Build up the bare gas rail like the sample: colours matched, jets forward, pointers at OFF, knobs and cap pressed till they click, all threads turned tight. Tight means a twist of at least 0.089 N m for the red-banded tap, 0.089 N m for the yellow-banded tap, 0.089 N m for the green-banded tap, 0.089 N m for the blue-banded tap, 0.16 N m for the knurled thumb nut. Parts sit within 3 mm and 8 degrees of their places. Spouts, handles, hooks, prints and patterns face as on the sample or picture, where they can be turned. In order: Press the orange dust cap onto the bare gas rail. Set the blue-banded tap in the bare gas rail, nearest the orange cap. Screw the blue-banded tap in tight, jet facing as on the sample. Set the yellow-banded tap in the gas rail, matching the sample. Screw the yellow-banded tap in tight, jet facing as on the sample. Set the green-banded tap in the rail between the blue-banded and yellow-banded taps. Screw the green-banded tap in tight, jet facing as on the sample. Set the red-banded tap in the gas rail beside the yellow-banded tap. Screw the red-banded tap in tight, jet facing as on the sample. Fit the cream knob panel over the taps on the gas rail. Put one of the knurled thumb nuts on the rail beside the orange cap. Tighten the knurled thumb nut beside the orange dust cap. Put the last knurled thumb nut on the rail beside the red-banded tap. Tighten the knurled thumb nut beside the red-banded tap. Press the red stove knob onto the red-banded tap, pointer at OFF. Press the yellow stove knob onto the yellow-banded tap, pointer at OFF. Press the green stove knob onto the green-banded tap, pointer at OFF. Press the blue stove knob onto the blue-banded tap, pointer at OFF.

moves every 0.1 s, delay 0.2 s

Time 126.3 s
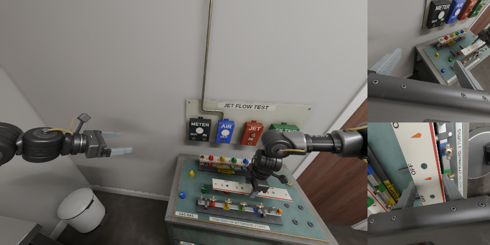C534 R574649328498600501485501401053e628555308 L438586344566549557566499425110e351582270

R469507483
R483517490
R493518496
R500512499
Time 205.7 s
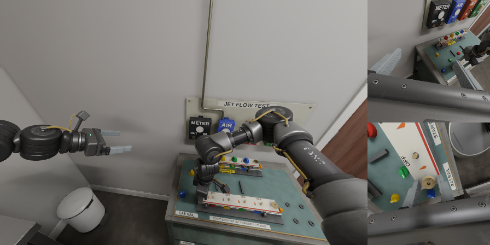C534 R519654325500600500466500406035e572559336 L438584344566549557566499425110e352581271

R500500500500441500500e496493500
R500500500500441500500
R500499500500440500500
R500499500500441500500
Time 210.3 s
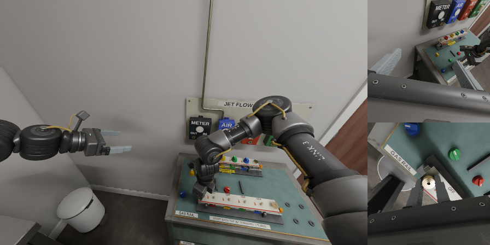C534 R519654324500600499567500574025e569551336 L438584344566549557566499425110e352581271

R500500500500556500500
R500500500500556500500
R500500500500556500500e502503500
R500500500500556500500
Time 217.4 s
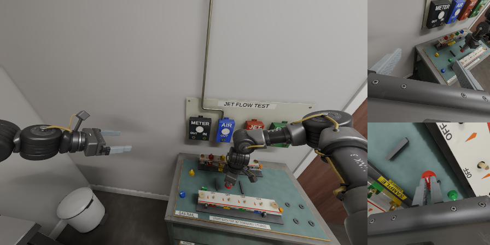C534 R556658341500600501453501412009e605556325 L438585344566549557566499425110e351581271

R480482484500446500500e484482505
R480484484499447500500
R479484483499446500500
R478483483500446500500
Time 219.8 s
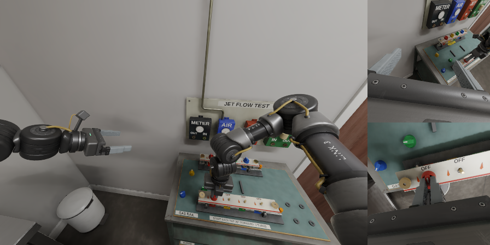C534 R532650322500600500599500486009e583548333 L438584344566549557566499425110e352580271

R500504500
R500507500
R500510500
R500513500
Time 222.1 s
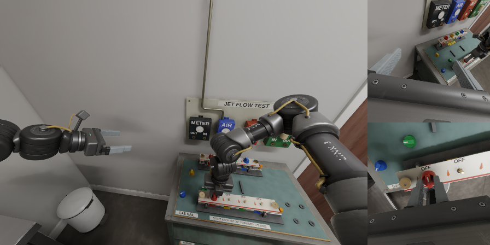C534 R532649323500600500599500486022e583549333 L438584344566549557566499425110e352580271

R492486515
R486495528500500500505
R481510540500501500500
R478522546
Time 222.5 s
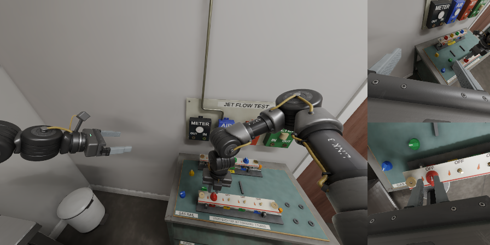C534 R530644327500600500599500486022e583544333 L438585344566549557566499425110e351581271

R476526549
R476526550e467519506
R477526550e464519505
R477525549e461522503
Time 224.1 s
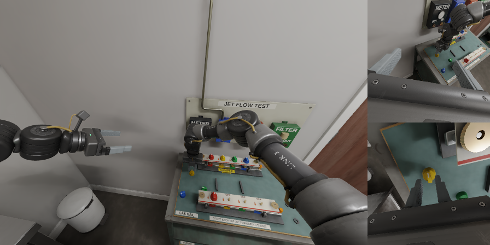C534 R510668369500600500599500484027e551564336 L438584344566549557566499425110e352580271

R500509500
R500505500500500500473
hold
hold
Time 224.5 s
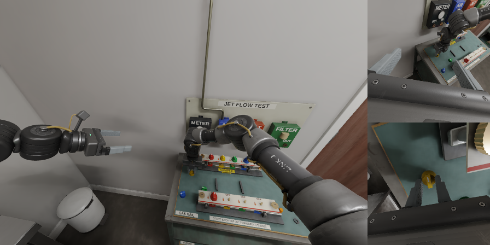C534 R510672369500600500599500485027e549568335 L438584344566549557566499425110e352580271

hold
hold
hold
R500499500
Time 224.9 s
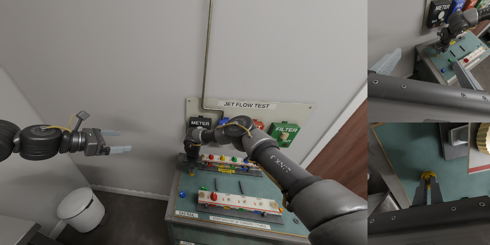C534 R510673369500600500599500485009e549569335 L438584344566549557566499425110e352580271

R501492500
R502483498
R508473490
R516468480
R526470469
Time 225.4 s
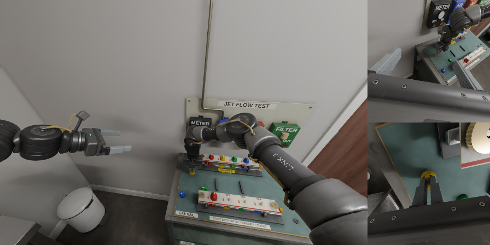C534 R510670369500600500599500485009e550566336 L438584344566549557566499425110e352580271

R533475460e550472499
R537478455
R537478454
R537479453
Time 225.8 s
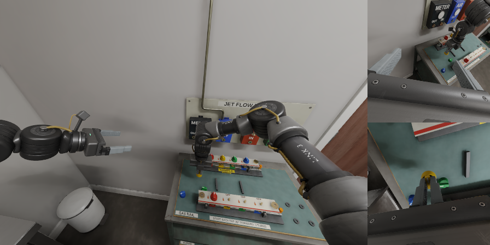C534 R521657355500600501599500485009e567555336 L438584344566549557566499425110e351581271

R537479454
R538479454499499500500e541482486
R537480455
R533484459
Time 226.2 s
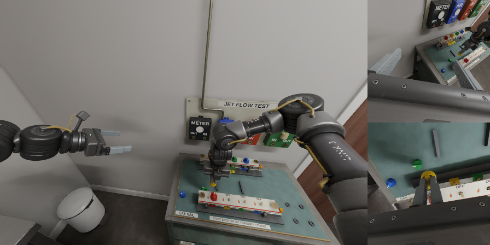C534 R536648337500600501599500485009e586548332 L438584344566549557566499425110e352581271

R527491467
R516502480
R508510490
R502510497
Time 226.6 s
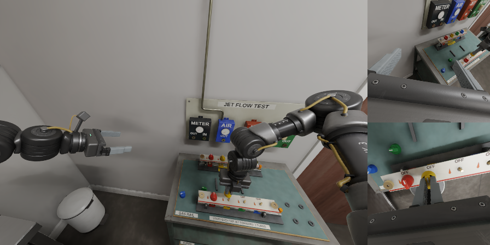C534 R548643322499600500599501486009e600543327 L438585344566549557566499425110e351581271

hold
hold
hold
R501504499
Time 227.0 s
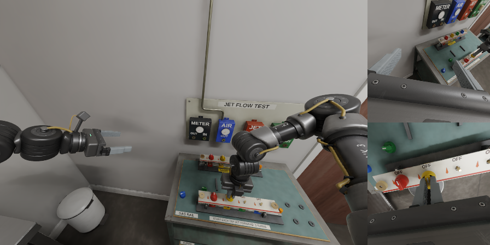C534 R550646320500600500599500486009e602546326 L438585344566549557566499425110e352581271

R501508499
R500509499
R500507500501500500500
R500506500
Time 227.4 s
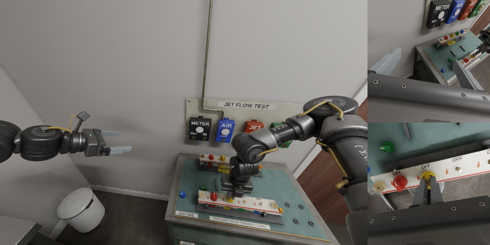C534 R550648320500600500599500486009e602547326 L438585344566549557566499425110e352581271

R500504500
R500502500
hold
hold
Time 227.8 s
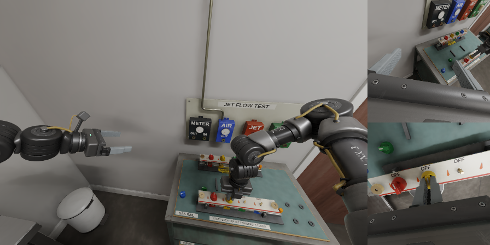C534 R550650320500600500599500486009e601549327 L438585344566549557566499425110e352581271

R500504500
R500508500
R500510500
R500513500
R500516500
R500518500
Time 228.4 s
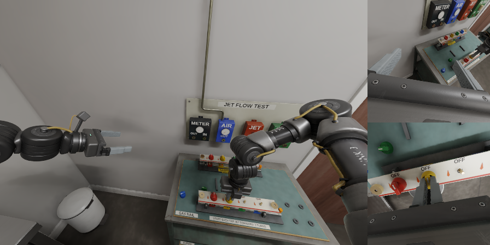C534 R550651321500600500599500486009e601550328 L438585344566549558566499425110e352581271

hold
hold
R500514500e496507502
R500510500
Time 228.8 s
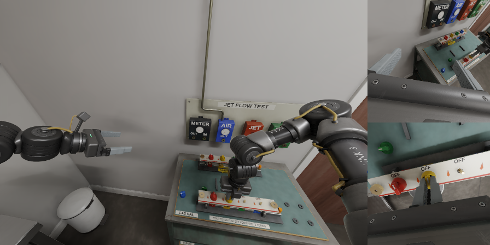C533 R550651321500600501599500486009e601550328 L438585345566549558566499425110e352581272

R500505500
R500501500
R500500500
R500498500
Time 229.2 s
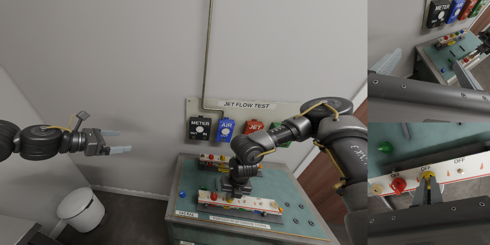C534 R550650320500600500599500486009e601548327 L438584344566549558566499425110e352581271

hold
hold
R500498500500500500513
hold
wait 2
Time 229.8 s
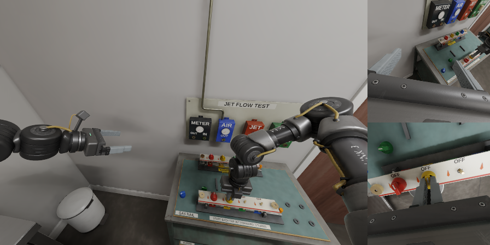C534 R550650320500600500599500486009e601548327 L438584344566549557566499425110e352580271

R500499499
R499493501
R496486504500498500505
R486485513500487500500
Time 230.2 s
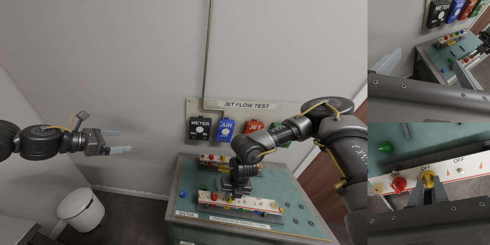C534 R550649320500600500599500486022e601548327 L438584344566549557566499425110e352581271

R477490522500474500500
R470496529500459500500e471493510
R468500531500450500500e467495511
R468503532500445500500e465497511
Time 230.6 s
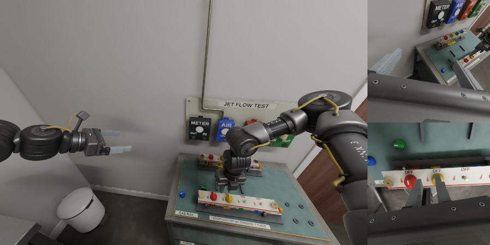C534 R543644326500600500599500511027e596544328 L438584344566549558566499425110e351581271

R470507530500445500500e466502510
R474517525500446500500e468509509
R480528519500451501500e472517508
R488538511500467501500e482526506
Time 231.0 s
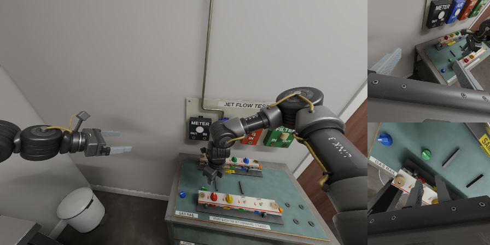C534 R530646339500600500564500577027e583543333 L438585344566549557566499425110e352581271

R496541505501485500500e494538505
R500536501501495500500
R501525500
R501515499
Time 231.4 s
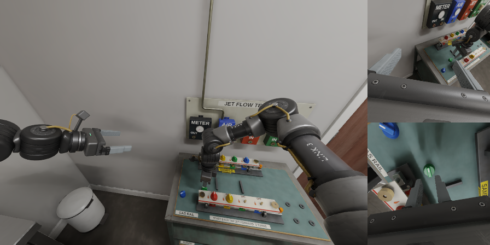C534 R526662343501600499530500596027e574554335 L438585344566549557566499425110e352582271

R500504500
hold
hold
R500507500
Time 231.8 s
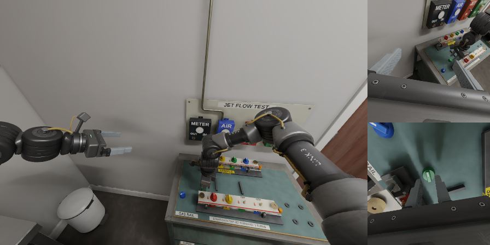C534 R526668343500600500529500596027e574561336 L438586344566549557566499425110e352581271

R500514499
R500516499
R500513500
R500509500
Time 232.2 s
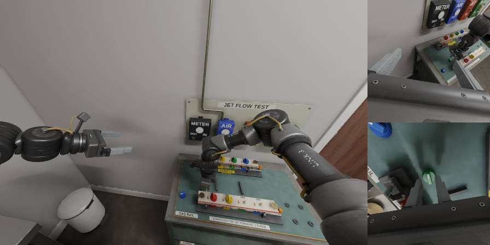C534 R526670343500600500529500596027e573563336 L438586344566549557566499425110e351581271

R500505500500500500473
hold
hold
hold
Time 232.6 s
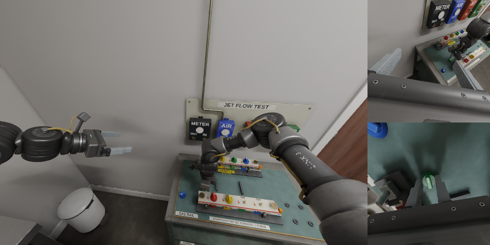C534 R526674343500600500529500596027e573566336 L438586344566549557566499425110e352581271

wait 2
R500499500
R500492500
R500482500
R500467500
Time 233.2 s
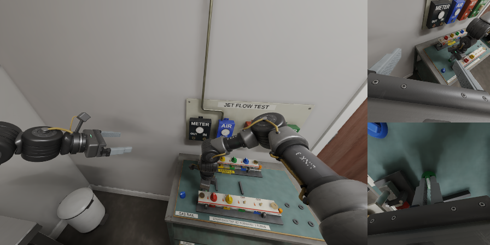C534 R526674343500600500529500596009e573566336 L438586344566549557566499425110e352581271

R502456499500502500500
R508451495500510500500
R516454489500521500500e524467493
R530463481499536500500e538475489
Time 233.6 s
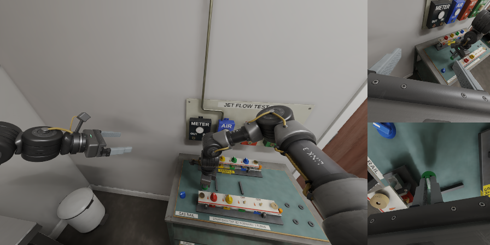C534 R526662343500600500530500595009e575557335 L438586344566549557566499425110e352581270

R542473474499547500500e548483485
R550480470499553500500e553489481
R553483468499555500500e555491476
R552484468500554500500e553492472
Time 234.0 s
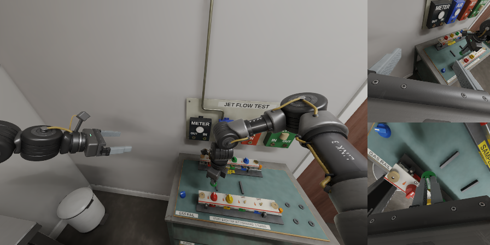C534 R537646336500600500569500573009e590546331 L438585344566549557566499425110e352581271

R550486469500551499500
R541498474499537499500
R532511480499521500500
R519519488499509500500
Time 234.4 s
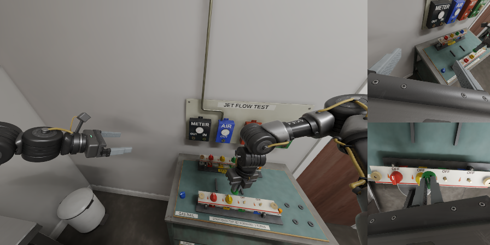C534 R558640323499600501600501506009e612543320 L438586344566549557566499425110e351582270

R508519496
R502513499
hold
hold
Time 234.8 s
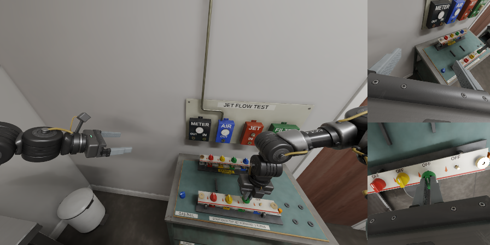C534 R567646318499600500599500486009e620549314 L438586344566549557566499425110e351582271

hold
R500504500
R500508501501501500500
R500510500
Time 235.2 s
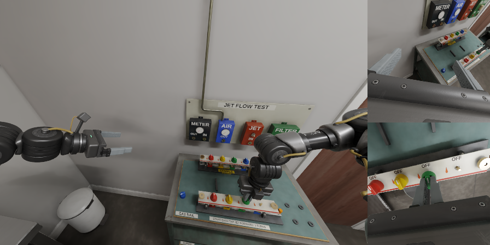C534 R567647318500600500599500486009e621550315 L438586344566549557566499425110e352582271

R500508500
R500506500
R500504500
hold
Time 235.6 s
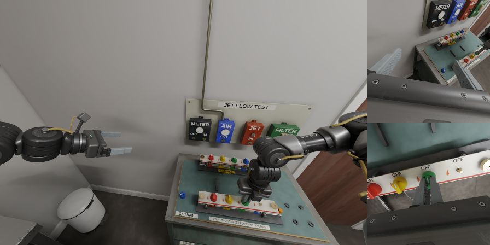C534 R567650318500600500599500485009e621552315 L438586344566549557566499425110e352582270

hold
R500504500
R500508500
R500511500
R500513500
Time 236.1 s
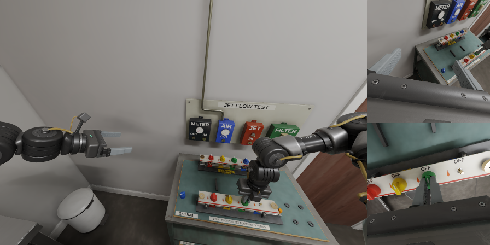C534 R567652318500600500599500486009e621553315 L438586344566549557566499425110e352582271

R500516500500500500500
R500518500
hold
hold
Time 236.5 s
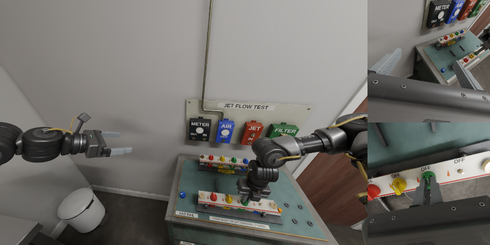C533 R567652319500600501599500486009e621554316 L438586345566549558566499425110e352582271

R500514500
R500510500
R500505500
R500501500
R500499500
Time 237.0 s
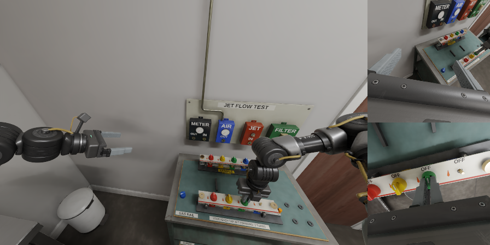C534 R567652318500600500599500486009e621554316 L438586344566549558566499425110e352582271

R500498500
hold
hold
R500498500500500500513
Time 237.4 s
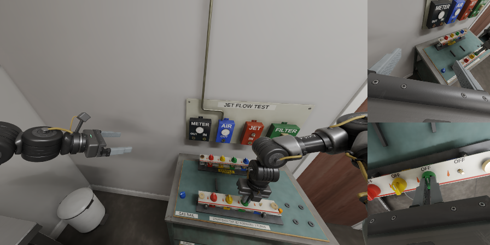C534 R567651318500600500599500486009e620553315 L438586344566549557566499425110e351581270

hold
hold
hold
R500499500
R498493500
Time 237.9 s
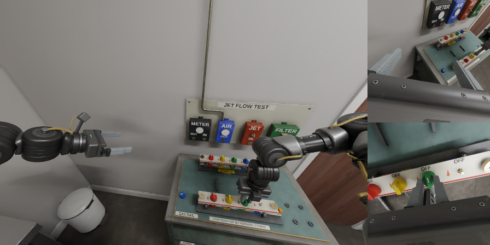C534 R567651318500600500599500486022e621553315 L438586344566549557566499425110e351581270

R494486501500499500505
R480485505500493500500
R464489509500485500500
R451495513500469499500
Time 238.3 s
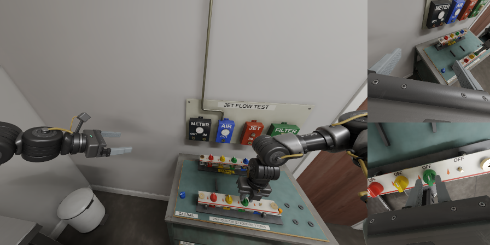C534 R566648318500600500599500486027e620551315 L438586344566549557566499425110e351582270

R446499514500455499500e444496531
R444501515500447500500e442496527
R445501514500446501500e446496521
R446501514500445501500
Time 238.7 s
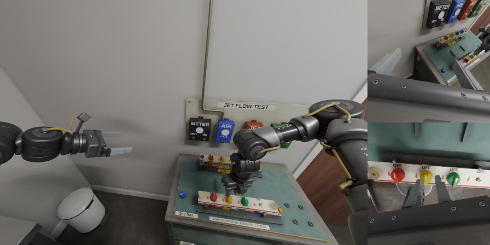C534 R548645323501600500597499526027e602549327 L438586344566549557566499425110e352582270

R445501514500444500500
R445501514500445500500
R444502514500445500500
R446503514500446501500e445495502
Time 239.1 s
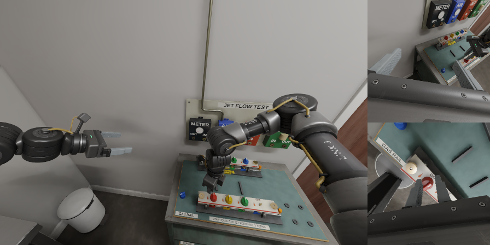C534 R526646329500600500551500586027e579548334 L438586344566549558566499425110e351582271

R450506513500448501500e447496499
R461516511500458500500e458507499
R471527508501469500500e467519499
R484538505501482501500e477527499
